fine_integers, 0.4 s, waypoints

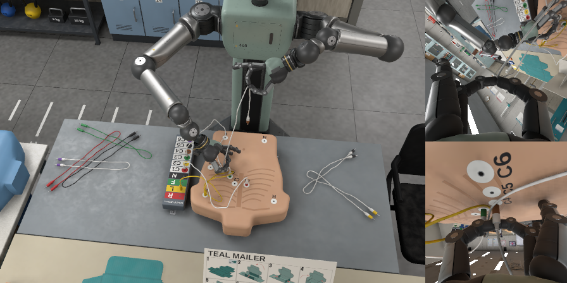R 621 -63 118, 15 66 -73, -98 20 -2, 0, tips 0 -7 127, 23 80 144, 0 2 129, -23 78 145. L 498 -10 468, 29 -82 -48, 59 55 -58, 0, tips 0 9 130, 23 -87 142, 0 -4 132, -23 -78 145. Base. Camera 1559 20 1571, -59 -9 -81, -13 99 -2
62144,-6288,11826,-15799,19220,6014,0,0,-715,12715,2303,7978,14413,0,209,12904,-2303,7809,14460,49750,-968,46837,5699,22340,-11297,0,0,913,12966,2303,-8656,14163,0,-445,13222,-2303,-7776,14522,0,0,0

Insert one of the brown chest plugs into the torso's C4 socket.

61744,-6794,9754,-15814,19284,5980,0,0,1415,10939,2303,7767,14516,0,-2891,9804,-2303,7801,14461,49736,-1080,46890,5711,22350,-11280,0,0,147,12484,2303,-8866,14028,0,669,12399,-2303,-7693,14504,23,-11,-7
